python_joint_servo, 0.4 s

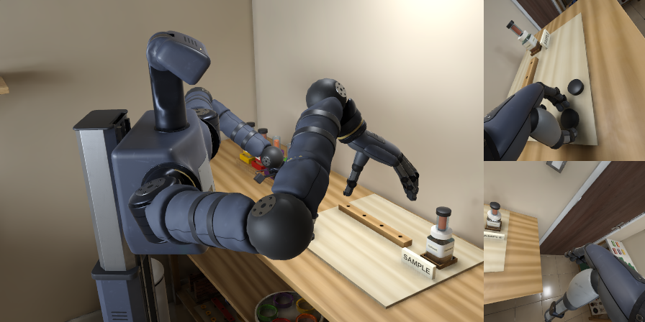R joints 110 45 -76 116 -100 97 -111, 486 -148 389, 0 0 -100, 100 0 0, 96, tips 15 -12 123, 21 106 124, 4 106 125, -13 107 122, -28 104 102. L joints 91 103 -128 127 66 -24 -2, 335 365 28, 1 1 -100, -85 53 0, 40, tips 15 -19 124, 24 -74 125, 6 -74 125, -10 -40 66, -21 -39 60. Torso joints 671. Base. Camera 323 -1098 857, -10 92 -39, 99 9 -5
right.servo_j([1.918, 0.786, -1.323, 2.031, -1.744, 1.693, -1.933])
right.gripper.move(0.096)
right.move_thumb(0.015, -0.012, 0.123)
right.move_index(0.021, 0.106, 0.124)
right.move_middle(0.004, 0.106, 0.125)
right.move_ring(-0.013, 0.107, 0.122)
right.move_little(-0.028, 0.104, 0.102)
left.servo_j([1.588, 1.798, -2.230, 2.216, 1.152, -0.426, -0.039])
left.gripper.move(0.040)
left.move_thumb(0.015, -0.019, 0.124)
left.move_index(0.024, -0.074, 0.125)
left.move_middle(0.006, -0.074, 0.125)
left.move_ring(-0.010, -0.040, 0.066)
left.move_little(-0.021, -0.039, 0.060)
torso.move(0.671)
base.move(0.000, 0.000, 0.000)

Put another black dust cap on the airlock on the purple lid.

right.servo_j([1.918, 0.784, -1.323, 2.029, -1.745, 1.693, -1.933])
left.servo_j([1.573, 1.784, -2.236, 2.205, 1.129, -0.405, -0.017])
left.gripper.move(0.019)
left.move_thumb(0.015, -0.022, 0.124)
left.move_index(0.024, -0.071, 0.125)
left.move_middle(0.006, -0.069, 0.125)
left.move_ring(-0.010, -0.040, 0.067)
left.move_little(-0.021, -0.039, 0.059)
